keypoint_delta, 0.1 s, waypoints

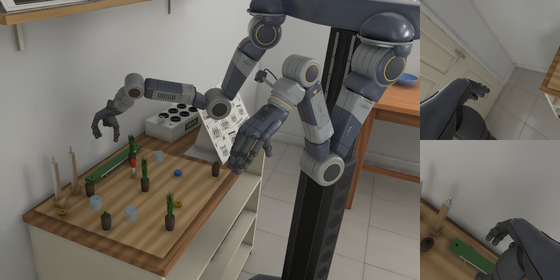R -342 636 1264, 0 100 0, -93 0 37, 58, tips 15 10 124, 24 84 126, 6 83 126, -10 40 66, -22 39 59. L 122 450 811, 0 100 0, 81 0 59, 96, tips 15 12 123, 21 -106 124, 4 -106 125, -13 -107 122, -28 -104 102. Base. Camera 835, 2 45 89, 100 -5 0

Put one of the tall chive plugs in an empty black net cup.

R501501499504499498496499501t499499500i500500500m500500500r500500500l501500500 L500500499 B499499500
